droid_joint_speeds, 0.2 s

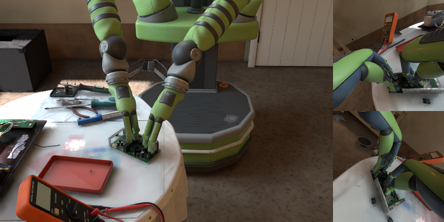R joints 8 58 9 82 -79 9 46, 801 -193 27, 5 2 -100, 96 27 5, 0, tips 15 40 145, 24 44 145, 7 46 146. L joints -12 80 16 50 -63 21 49, 844 -126 41, 3 -24 -97, -98 20 -8, 24, tips 15 -19 147, 24 -55 146, 6 -61 143. Torso joints 276. Camera 1600 -34 604, -85 -6 -52, -6 100 -2

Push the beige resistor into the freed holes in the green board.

[-0.27, -0.03, -0.41, 0.06, -0.58, -0.22, 0.80, 1.00, -0.004, -0.051, 0.005, 0.007, 0.032, 0.013, 0.002, 0.027, 0.006, 0.00, -0.01, 0.00, 0.00, 0.00, 0.00, 0.00, 0.92, 0.000, 0.000, 0.000, 0.000, 0.000, 0.000, 0.000, 0.000, 0.000, -0.004]
